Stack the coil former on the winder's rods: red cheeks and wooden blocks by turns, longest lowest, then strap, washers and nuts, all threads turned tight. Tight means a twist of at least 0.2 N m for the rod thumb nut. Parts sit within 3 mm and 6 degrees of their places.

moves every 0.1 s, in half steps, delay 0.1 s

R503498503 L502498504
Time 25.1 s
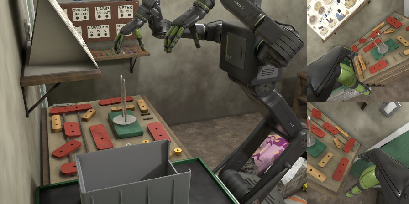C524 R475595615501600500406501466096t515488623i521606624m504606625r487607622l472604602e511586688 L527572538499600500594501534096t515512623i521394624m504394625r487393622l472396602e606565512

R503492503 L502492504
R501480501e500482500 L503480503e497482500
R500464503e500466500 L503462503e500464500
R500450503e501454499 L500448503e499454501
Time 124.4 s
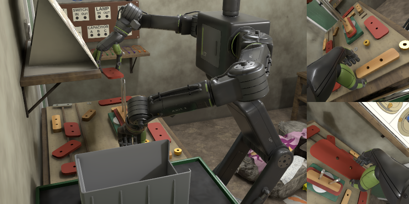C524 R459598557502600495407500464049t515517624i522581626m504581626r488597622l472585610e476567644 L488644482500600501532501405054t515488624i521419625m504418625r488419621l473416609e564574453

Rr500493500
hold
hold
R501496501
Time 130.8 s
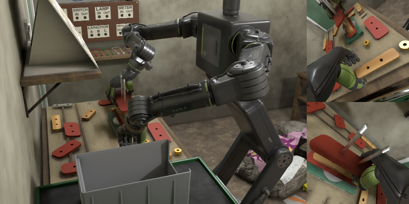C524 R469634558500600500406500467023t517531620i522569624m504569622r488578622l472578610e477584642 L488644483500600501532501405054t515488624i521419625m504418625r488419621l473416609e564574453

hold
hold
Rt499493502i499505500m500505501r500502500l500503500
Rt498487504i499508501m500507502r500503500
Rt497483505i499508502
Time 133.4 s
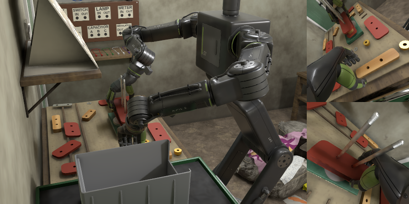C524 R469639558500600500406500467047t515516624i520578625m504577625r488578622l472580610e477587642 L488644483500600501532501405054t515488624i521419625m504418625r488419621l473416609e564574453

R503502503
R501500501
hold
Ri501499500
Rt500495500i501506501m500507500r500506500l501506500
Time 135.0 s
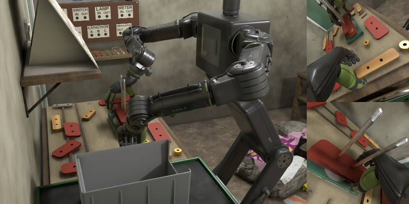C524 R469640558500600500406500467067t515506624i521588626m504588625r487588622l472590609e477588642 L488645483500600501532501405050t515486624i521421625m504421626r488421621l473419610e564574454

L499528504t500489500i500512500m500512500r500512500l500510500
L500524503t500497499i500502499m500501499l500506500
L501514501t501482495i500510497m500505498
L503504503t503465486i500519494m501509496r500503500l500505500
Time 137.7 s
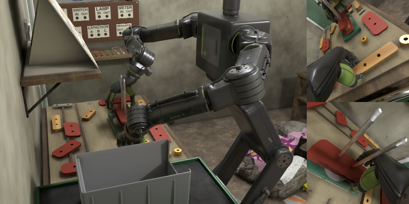C524 R469640559500600500406500467067t515506624i521588626m504588625r487589622l473590609e477587642 L487650483500600501531501405025t516472623i519431625m504432625r488437621l472425610e562577454

R495466538500518500500l500501500 L500432521500484500500
R494474543500524500500 L496420531501476499500e517464496
R497484545500530500500 L494418540501468499500e517456496
R497490548500536500500 L494422546501462499500
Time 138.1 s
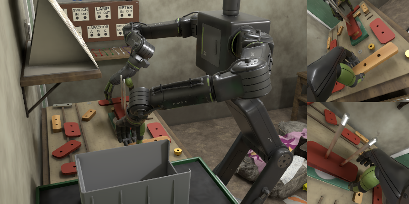C524 R468633567500600500402500481067t515506624i521588626m504588625r487589622l473590609e477583648 L487635487501600500544500410025t516472623i519431625m504432625r488437621l472425610e567568453

R497496548500538500500 L494428548501462499500
R498498547501538501500 L493432547501462499500
R500502548501538501500e502500507 L493436547501460499500
R500504548500538500500e499478510 L494440548501460499500
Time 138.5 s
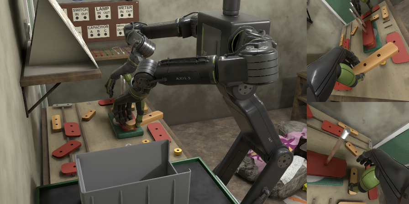C524 R467632577500600500400500509067t515506624i521588626m504588625r487589622l473590609e478584650 L485620497501600501568500427025t516472623i519431625m504432625r488437621l472425610e570561453

R500504548500538500500e498464509 L494442548501462499500
R500504548500538500500e499464504 L491444549501460499500
R501504547500538500500e499466507 L491446549501460499500
R501504547500538500500e500464503 L491450549501460499500
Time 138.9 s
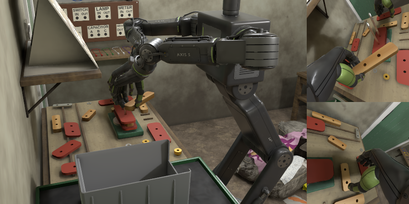C524 R466634587500600500407500537067t515506624i521588626m504588625r487589622l473590609e478577652 L483608507501600502586500449025t516472623i519431625m504432625r488437621l472425610e568551455

R499506545500538500500e499464504 L490452547501460499500
R499506545500538500500e502466504 L487456547503460500500
R501508547500538500500e503464506 L487462547503462500500e467448537
R501508547500538500500e503464508 L485468546501462499500
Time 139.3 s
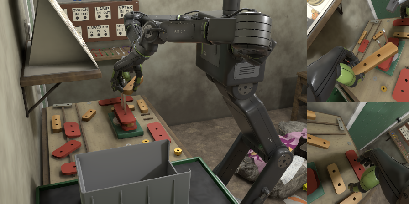C524 R466635595500600500420500559067t515506624i521588626m504588625r487589622l473590609e478571653 L481600516501600503596500473025t516472623i519431625m504432625r488437621l472425610e564543460

R501508547501538499500e503466508 L484472545501460499500
R501510547501538499500e504478504 L481480542503460500500
R502510545500536500500e505492515 L478486542501460501500
R504514541500534500500 L481494539501464501500
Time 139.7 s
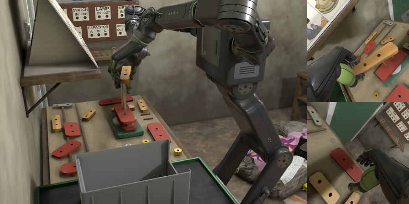C524 R466638606500600500442500582067t515506624i521588626m504588625r487589622l473590609e479564656 L476594526500600505600500505025t516472623i519431625m504432625r488437621l472425610e553530472

R503516535500530500500 L483500533501470501500
R501520525500522500500 L488512522500478500500
R502522515501514501500 L494518513500486500500
R503518508 L497516506501492501500
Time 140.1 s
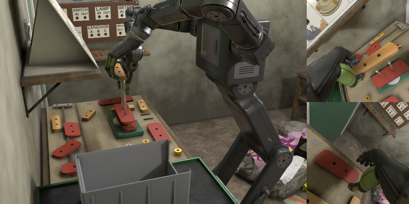C524 R466642613500600500460500592067t515506624i521588626m504588625r487589622l473590609e480568659 L472596533499600505597500525025t516472623i519431625m504432625r488437621l472425610e546527480

R503508503500502500500 L501508501
hold
hold
hold
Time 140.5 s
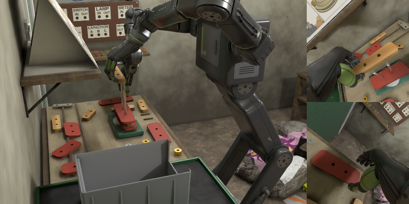C524 R466644614500600500462500592067t515506624i521588626m504588625r487589622l473590609e480568659 L472597533498600505596500527025t516472623i519431625m504432625r488437621l472425610e545528480

hold
R501498499
R501498496 L503498497501500499500
hold
R503496497 L504498498500500500500
L503498500
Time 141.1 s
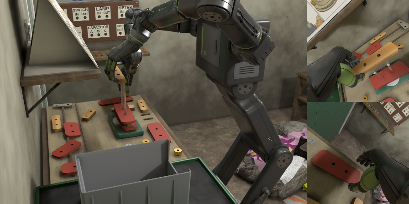C524 R466644613500600500462500592067t515506624i521588626m504588625r487589622l473590609e480569659 L472598533499600506596499527025t516472623i519431625m504432625r488437621l472425610e545528480

hold
L503498500
L507498504
R503498500 L513498506497500500500
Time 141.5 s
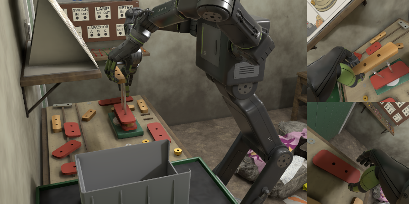C524 R466644613500600500462500592067t515506624i521588626m504588625r487589622l473590609e480568659 L472598533499600506596500527025t516472623i519431625m504432625r488437621l472425610e545528480

L518498510
L519500515497500500500
L516502512497500500500
L513502509497500500500
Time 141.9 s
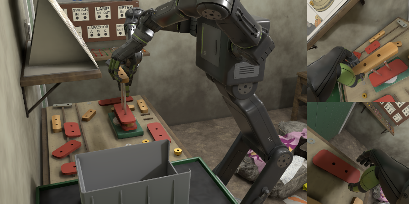C524 R466644613500600500462500592067t515506624i521588626m504588625r487589622l473590609e480568659 L476598535499600503596500527025t516472623i519431625m504432625r488437621l472425610e545526481

L509500505
L506500503
L503504500
L503508500
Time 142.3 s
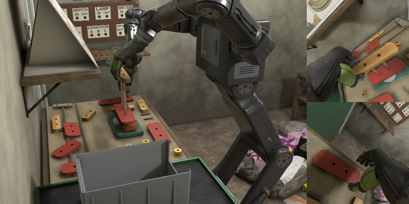C524 R466644613500600500462500592067t515506624i521588626m504588625r487589622l473590609e480569659 L477599536499600502596501527025t516472623i519431625m504432625r488437621l472425610e544526482

L503510500
L503514500
L503518500
L503518500
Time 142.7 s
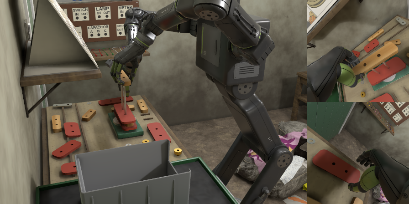C524 R466644613500600500462500592067t515506624i521588626m504588625r487589622l473590609e480569659 L476602536499600502596500527025t516472623i519431625m504432625r488437621l472425610e543527482

L503510500
hold
hold
L503508500
L503520500e492506506
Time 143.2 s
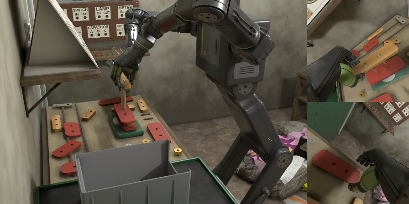C524 R466644613500600500462500592067t515506624i521588626m504588625r487589622l473590609e480568659 L477604536499600502596500527025t516472623i519431625m504432625r488437621l472425610e542528482

L503534500
L503544500
L503558500
L504570498
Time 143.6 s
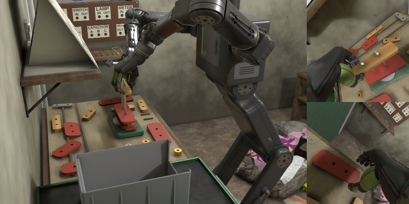C524 R466644613500600500462500592067t515506624i521588626m504588625r487589622l473590609e480569659 L476613536499600502596500527025t516472623i519431625m504432625r488437621l472425610e538533482

L504572498e468538506
L503568500
L503556500
L504546498
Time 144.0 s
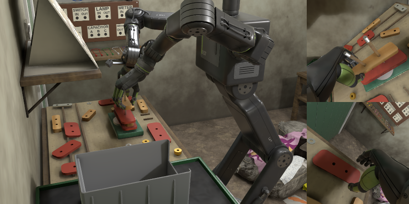C524 R466644613500600500462500592067t515506624i521588626m504588625r487589622l473590609e480568659 L476626536499600503596500527025t516472623i519431625m504432625r488437621l472425610e533539483

L503530500
L503518500
L503508500
L501504499e498514496
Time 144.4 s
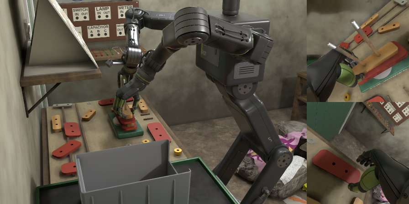C524 R466644613500600500462500592067t515506624i521588626m504588625r487589622l473590609e480569659 L477635536499600503596500527025t516472623i519431625m504432625r488437621l472425610e530545483

hold
hold
L503500500499500499500
hold
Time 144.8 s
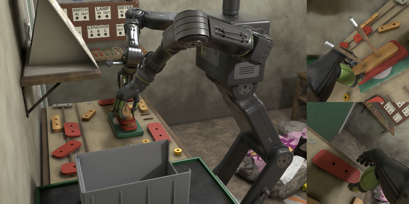C524 R466644613500600500462500592067t515506624i521588626m504588625r487589622l473590609e480569659 L476635536499600502596501527025t516472623i519431625m504432625r488437621l472425610e530546483

L503498500500500500500
R503502500
R506516497504500501500
R508532494506502503500
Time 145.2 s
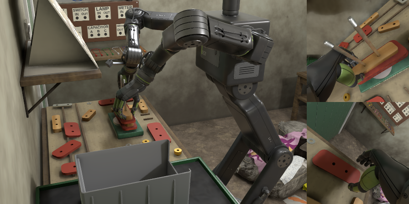C524 R466645613500600500462500592067t515506624i521588626m504588625r487589622l473590609e479570658 L477635536499600502596500527025t516472623i519431625m504432625r488437621l472425610e530546483

R507534495
R504526498
R503516500
R503508500
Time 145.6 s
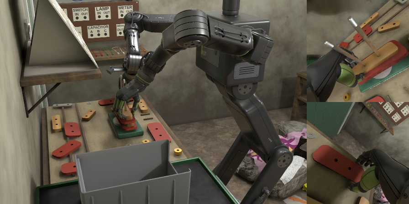C524 R467651613499600503463497593067t515506624i521588626m504588625r487589622l473590609e478573655 L477635536499600502596500527025t516472623i519431625m504432625r488437621l472425610e530546483

hold
Rt501499500
hold
hold
R500502500t500505500i500491499m500495500r500495500l500496500
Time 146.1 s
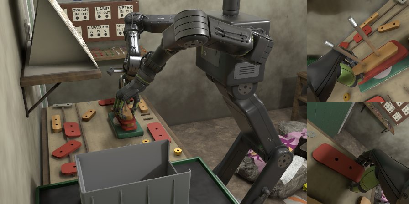C524 R467652613499600502463498593067t515506624i521588626m504588625r487589622l473590609e478574655 L477635536499600502596500527025t516472623i519431625m504432625r488437621l472425610e530546483

R501504499l500496500
Ri500497500m500495500r500495500l500497500
Rt501505500i500502500m500495500r500495500l499501499
Rt501505500l499503498
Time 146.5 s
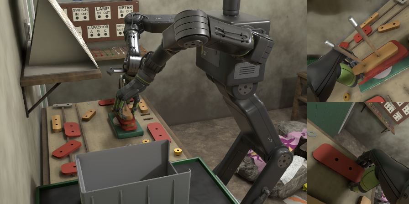C524 R467652612499600501462498593060t514507624i521582625m504583625r487584622l474582611e478574655 L477635536499600502596500527025t516472623i519431625m504432625r488437621l472425610e530546483

Rt501506500r500497500l499507498
R502502504m499500500l499508498
Rt501506500
Rt501505500i500498500m500499500
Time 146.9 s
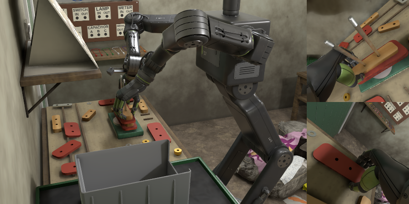C524 R467652612499600501462499593059t514508624i521584625m504581625r488580622l473588609e478574655 L477635536499600502596500527025t516472623i519431625m504432625r488437621l472425610e530546483

Rt501509500i500496500m500498500
R500502506503496500500t501514500i500494500m500496500
R499502507503492500500i500495500r500496500
R499502510501488501500t501514499i500495500m500497499r500499500e500490506
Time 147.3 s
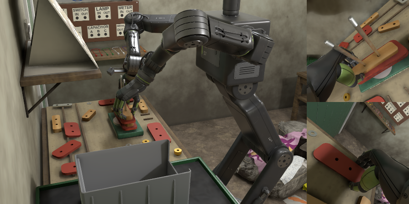C524 R467652612499600501460499591053t514510624i521579625m504578625r488579622l472590609e479573656 L477635536499600502596500527025t516472623i519431625m504432625r488437621l472425610e530546483

R499502513501484501500t501514499m500496499r500495500
R497502516503480500500i500495500r500496500
R495502517503476500500
R494502519503472500500t499514499r500498500
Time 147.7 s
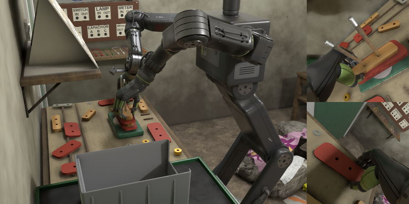C524 R466652614499600501447499585052t517511625i521579626m504577625r488574622l472590609e480571659 L477635536499600502596500527025t516472623i519431625m504432625r488437621l472425610e530546483

R495502520504470501500t498514499
R494502519503470500500t497513499
R494502519503470500500t496512499i500496499
R492502517501470501500t495511499m501498500
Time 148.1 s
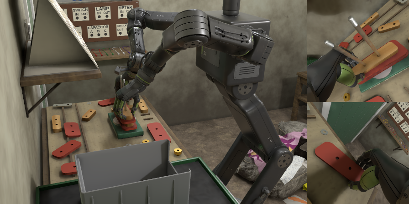C524 R464652617499600501430498571052t517511625i521579626m504577625r488574622l472590609e482570666 L477635536499600502596500527025t516472623i519431625m504432625r488437621l472425610e530546483

R492504517501468501500i500497500
R491504516503468500500e519508536
R491502516503470500500t495513499i501496500e522510541
R491504516501470501500m500497499e525516541
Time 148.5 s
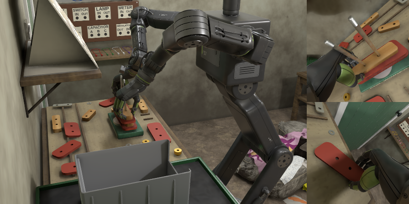C524 R462652620498600501417498556052t516511625i521579626m504577625r488574622l472590609e485569672 L477635536499600502596500527025t516472623i519431625m504432625r488437621l472425610e530546483

R491504516501468501500t496511499e528516541
R489504515501468501500t496510499i500497500e527510538
R489504515501468501500t496509499m500498500
R489504515503470503500i500498499
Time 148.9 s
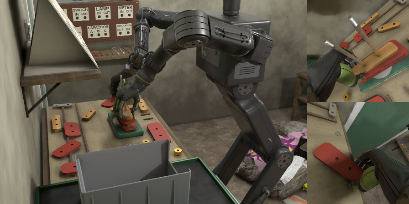C524 R460652622498600500407498536052t516510624i521579626m504577625r488574622l472590609e491571681 L477635536499600502596500527025t516472623i519431625m504432625r488437621l472425610e530547483

R488504513503470503500e530512535 Le499500501
R486504512503470500500
R485504514501470501500t495512499i500497500
R486504512501470501500t496513499i500496500m500497500
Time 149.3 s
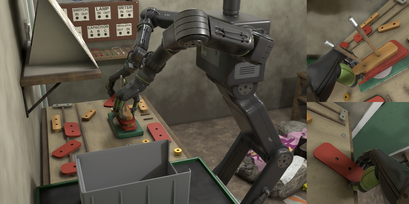C524 R456652623498600499401498512053t515510624i521578625m504577625r488574622l472590609e498572689 L477635536499600502596500527025t516472623i519431625m504432625r488437621l472425610e530546483

R489504512501472501500t496514499
R491504510501476501500t496513499i500497500
R492502509502480504500t496511499i500498500m500498499
R493504507502486504500t497509499
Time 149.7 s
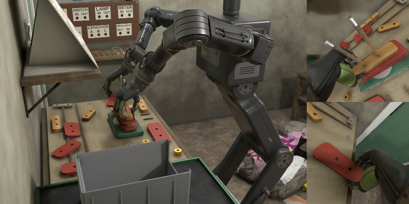C524 R454652625498600500400498494052t512512624i522579625m504578626r488574622l472590609e502572693 L477635536499600502596500527025t516472623i519431625m504432625r488437621l472425610e530546483

R494500503501488501500t501506500i500499500
Rt503505500
Rt503504500i499499500m500499500
Ri499498500
